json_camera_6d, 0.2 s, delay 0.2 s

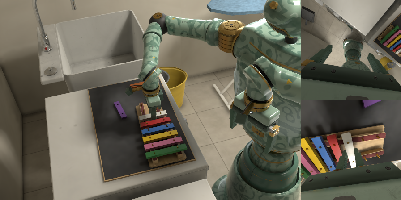R 10 59 1425, 6 74 67, -25 -64 73, 22. L 275 98 955, 6 74 67, -62 -50 60, 110. Base. Camera 1056, -6 -74 -67
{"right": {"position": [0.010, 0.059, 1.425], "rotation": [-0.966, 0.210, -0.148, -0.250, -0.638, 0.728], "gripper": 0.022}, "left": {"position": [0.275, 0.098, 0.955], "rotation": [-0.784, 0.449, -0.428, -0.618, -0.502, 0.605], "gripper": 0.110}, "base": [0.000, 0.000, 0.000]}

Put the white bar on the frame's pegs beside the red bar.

{"right": {"position": [0.009, 0.061, 1.427], "rotation": [-0.967, 0.209, -0.148, -0.250, -0.638, 0.729], "gripper": 0.000}, "left": {"position": [0.275, 0.098, 0.955], "rotation": [-0.784, 0.449, -0.429, -0.618, -0.502, 0.605], "gripper": 0.110}, "base": [0.000, 0.000, 0.001]}
